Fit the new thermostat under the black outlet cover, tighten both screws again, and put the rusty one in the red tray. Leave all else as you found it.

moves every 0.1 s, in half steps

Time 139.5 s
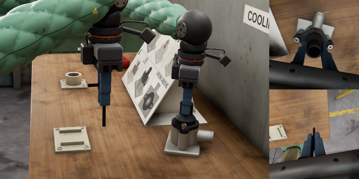C520 R487585457500600500526500403006e395563378 L537611515499600500481500402033e459550615

hold
hold
hold
L496496501
hold
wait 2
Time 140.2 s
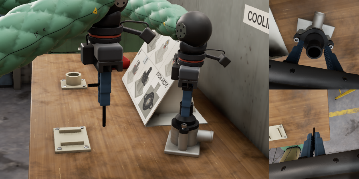C520 R487585457500600500526500403006e395563378 L537612515499600500481500402051e459550615

L497462500
L493428504499504499500
L469418517500520497500
R500496506 L442434534500538497500
R521498526 L422456545499554499500
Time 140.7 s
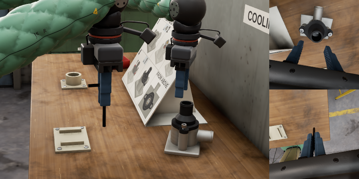C520 R487585458500600500526500403006e395563378 L531598518500600500467500406051e458542623

R547502549 L414472551499560501474
R568504568 L411482551500564503500
R576506574500502500500 L410484550501564501500
R576506577 L407484550500566500500
R573504577 L406482551500564500500
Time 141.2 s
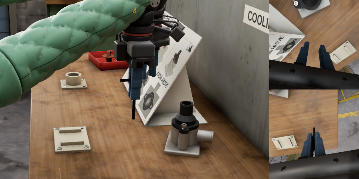C520 R504587473499600500525500403006e418564388 L509593530501600500421501438025e456539646

R574504578e599500561 L403480551501566501500
R577504579499502499500e596496564 L404480552501564501500
R577504576 L413482547500560503500
R577504579 L422484542500554503500e488506546
R566504567 L442490531500540503500
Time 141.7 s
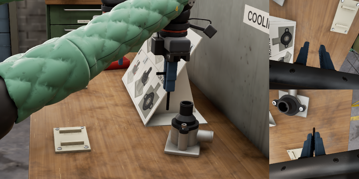C520 R525589494499600499524500403006e442563404 L487589543500600500401500488025e451538664

R555504558500502497500 L455490522501530501500
R538502539 L474494510501516501500
R526498528
R512496513
L497498503
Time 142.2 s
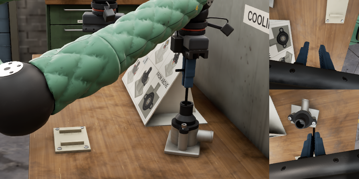C520 R535590503500600499523499403006e452564413 L481588545500600500400500502025e450538668

hold
hold
R497518503
R496538501
R497544500
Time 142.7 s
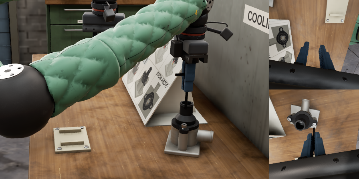C520 R535594503500600499523499403006e451565413 L481588546500600500400500502025e450538668

R497534500
R497524503
R497516503
R499504501
R497500500
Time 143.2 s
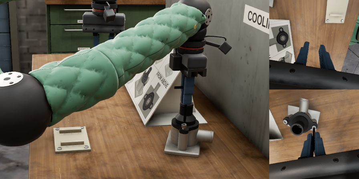C520 R535601503500600499523499403006e451568412 L481588546500600500400500502025e450538668

hold
R497496503
R497496503
R497502503
R497508503501500501500
R499512501
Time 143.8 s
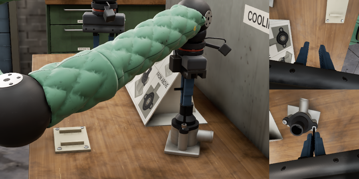C520 R535602503500600500523500403006e451568412 L481588546500600500400500502025e450538668

R497510500
R496506501
hold
hold
R497498503500522500500e507498507
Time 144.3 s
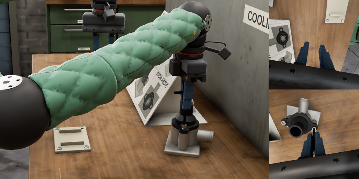C520 R535604503500600500523500403006e450569411 L481588546500600500400500502025e450538668

R497498503500550500500
R497498503500580500500
R497498503500598500500
R497498503500608500500e508504506
R497498503500612500500
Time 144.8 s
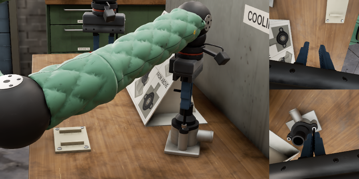C520 R535604503500600500454500411006e450568411 L481588546500600500400500502025e450538668

R499498501500612500500
R499498501501610501500e507504507
R497498503501614499500
R497498503500612500500e505500506 Le505508493
R497498503500612500500
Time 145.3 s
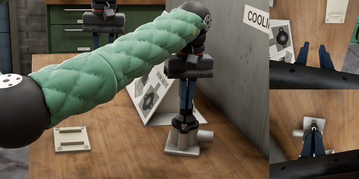C520 R535604503500600500400500494006e450568411 L481589546500600500400500502025e450538668

R499498501500608500500
R499498501500612500500
R499498501500614500500e508504509
R499498501500612500500
R496498501500612500500e507500505
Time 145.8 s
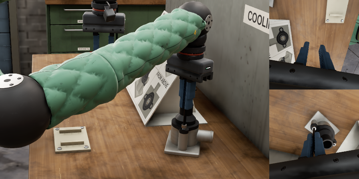C520 R535604503500600500441500581006e451568412 L481588546500600500400500502025e450537668

R496498501500610500500
R497498500500610500500
R499498501500612500500e507504507
R496498501500610500500
R496498501500610500500e505500506 Le505506493
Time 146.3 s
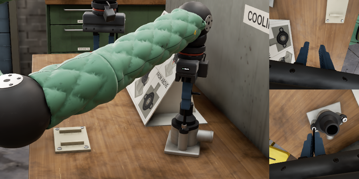C520 R535604503500600500537500593006e450568411 L481588546500600500400500502025e450537668

R496498501500612500500
R499498501500610500500
R497498503500612500500e508506509
R496498501500614500500
R496498501500610500500
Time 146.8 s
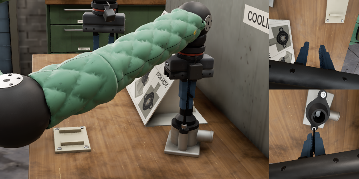C520 R535605503500600500599500517006e450568411 L481588546500600500400500502025e450537668

R496498501500590500500e508504506
R497498503500568500500
R499492501500540500500
R499484501500512500500
R497480503501466499500
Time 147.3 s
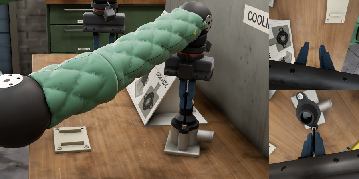C520 R535604503500600500594500467006e451568412 L482588546500600500400500502025e450538668

R497482503501422499500e507500507
R497488500500396500500e508500509
R497490500500390500500e508498509 Le505504493
R497494503500388500500e510500508
R497496503500390500500
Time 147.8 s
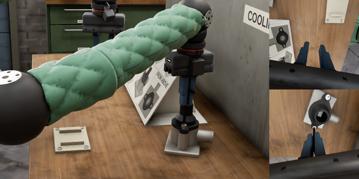C520 R535602503500600500587500550006e450567411 L481589546500600500400500502025e450538668

R499492501499388499500
R497494500499390499500
R496496501500388500500e508506509
R497496503500388500500
R499496501500390500500e510498508
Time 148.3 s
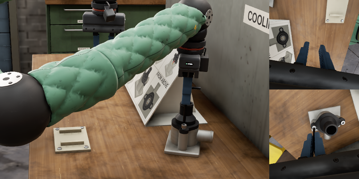C520 R535601503500600500504500600006e451567412 L481588546500600500400500502025e450537668

R497500503500388500500
R499494501500390500500
R497494503499390499500
R496496501499390499500e507504507
R497496503500388500500
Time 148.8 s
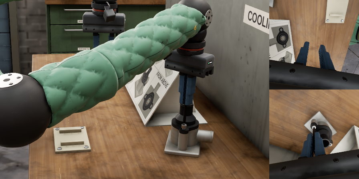C520 R535602503500600500417500556006e451568412 L481588546500600500400500502025e450538668

R499496501500390500500
R497500503500388500500e507504507 Le505514493
R499496501500390500500
R497494500500392500500
R496494501499390499500e505506506
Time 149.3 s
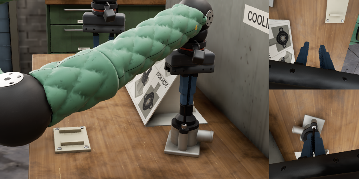C520 R535601503499600500408499461006e451568412 L481588546500600500400500502025e450538668

R496496501500388497500
R497496503500386500500e507500507 Le503506492
R499498501500392500500
R499494501500390500500
R497494500500402500500
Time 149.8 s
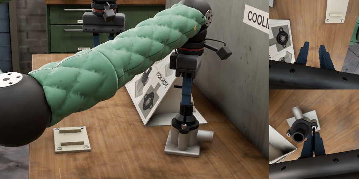C520 R535601503500600500483500401006e451568412 L481588546500600500400500502025e450537668

R496496501500418500500e507504507
R497498503500448500500 Le506516495
R497496503e508498506
R497498503500496500500e505500506
R499492501e505500506
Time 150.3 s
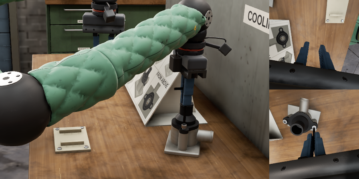C520 R535602503500600500524500403006e451567412 L481589546500600500400500502025e450539668

Re507504507
hold
hold
R499498501
R499502501
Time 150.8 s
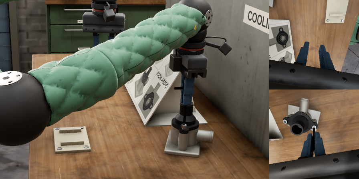C520 R535602503500600500524500403006e451567412 L481589546500600500400500502025e450538668

R497508500500498500500
R496510501
R497510503
R497506503
hold
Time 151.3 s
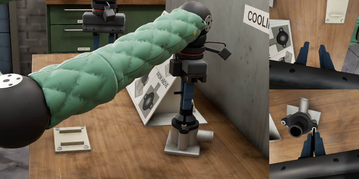C520 R535605503500600500525500403006e450568411 L481588546500600500400500502025e450538668

hold
R497498503500524500500
R497498503500550500500
R497498503500578500500
R497498503500598500500e507506507
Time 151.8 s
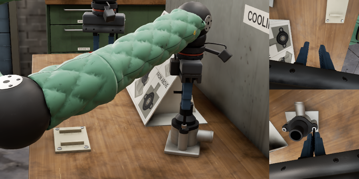C520 R535605503500600500492500400006e450569411 L481588546500600500400500502025e450538668

R497498503500610500500
R497498503500612500500e507502507 Le503506494
R497498503500610500500
R497498503500612500500
R499498501501612501500e507506507
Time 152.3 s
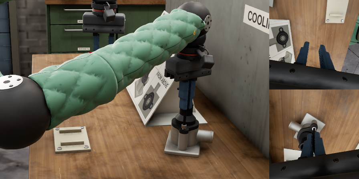C520 R535605503500600499412500453006e451569412 L481588546500600500400500502025e450537668

R499498501503612500500 Le506514492
R497498503500610500500e505504506
R497498503499612499500
R497498503500610500500e508500506
R499498501501614499500
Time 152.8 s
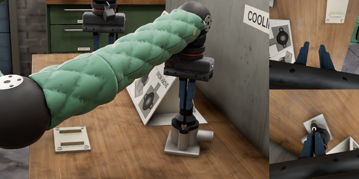C520 R535605503500600500413500549006e450569411 L481589546500600500400500502025e450538668

R499498501501614501500
R499498501501612501500e507500507
R497498503500612500500
R496498501500610497500
R496498501500612500500
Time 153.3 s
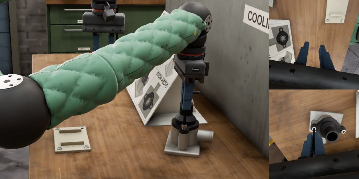C520 R535605503500600500497500600006e450569411 L481589546500600500400500502025e450538668

R499498501501612501500e507506507
R499498501500612500500
R496498501500612500500e507500505
R496498501500612500500
R497498500500612500500
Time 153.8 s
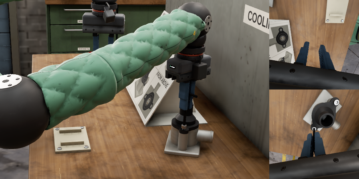C520 R535605503500600500583500556006e450569411 L481589546500600500400500502025e450539668

R499498501500612500500
R497498503500608500500e505504506
R497498503500592500500
R497498503500570500500
R497492503500538500500
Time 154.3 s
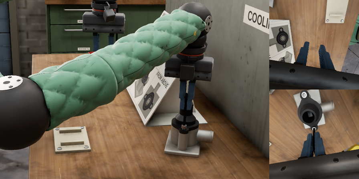C520 R535605503500600500596500473006e450569411 L481589546500600500400500502025e450538668

R497484503
R497480503500468500500e507494507 Le503508494
R496482501501420499500e505496506
R497486500501396499500e507500505
R497490500500390500500e508502509
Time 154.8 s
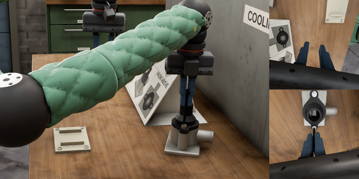C520 R535602503500600500599500513006e450568411 L481588546500600500400500502025e450537668

R499494501499390499500e509508510
R500492503500390500500
R496498501500388500500
R496496501500390500500e507504507 Le503512492
R497494503500390500500
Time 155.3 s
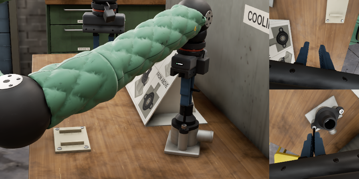C520 R535602503500600500542500591006e450568412 L481589546500600500400500502025e450537668

R499494501500392500500
R499496501499388499500e507504507
R497498503499390499500 Le506514492
R497496503500390500500e508498506
R497498503500388500500
